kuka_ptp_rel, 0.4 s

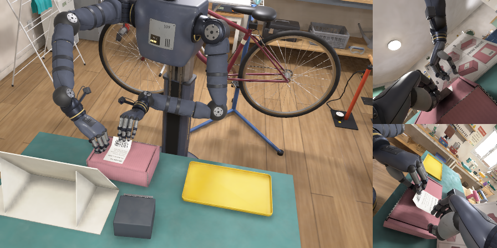R joints 98 9 -134 58 -12 46 97, 608 -4 117, 0 1 -100, -3 100 1, 22, tips 15 28 124, 21 65 125, 4 65 125, -12 66 122, -27 68 109. L joints 19 18 -65 109 -58 -76 74, 523 46 111, 74 15 -65, -66 -2 -75, 0, tips 15 -40 123, 20 -52 124, 3 -51 125, -12 -46 120, -27 -49 109. Torso joints 785. Base. Camera 1345 619 969, -74 -28 -62, -41 91 7

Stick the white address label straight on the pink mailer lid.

R: PTP_REL {A1 -1.26, A2 -0.73, A3 2.71, A4 -0.28, A5 -3.81, A6 -0.60, A7 2.99}
L: PTP_REL {A1 -0.12, A2 -0.72, A3 0.15, A4 -0.50, A5 -0.48, A6 -0.85, A7 -0.09}
